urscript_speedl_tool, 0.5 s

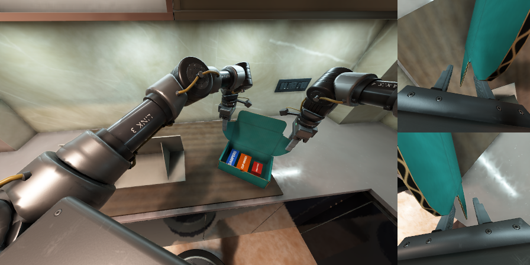R 400 432 401, -5 100 2, 47 1 88, 40. L 143 433 537, 4 100 -4, -47 -2 -88, 47. Base. Head 22 42. Camera 615, 0 67 74, 100 0 0

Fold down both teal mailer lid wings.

speedl(in_tool([0.000, 0.000, -0.002, 0.00, 0.00, 0.02]), a=5) # right
rq_move(255) # right
speedl(in_tool([0.001, -0.003, 0.000, 0.00, 0.00, 0.02]), a=5) # left
rq_move(238) # left
set_base([0.000, 0.000, 0.000])
set_head([0.00, 0.00])
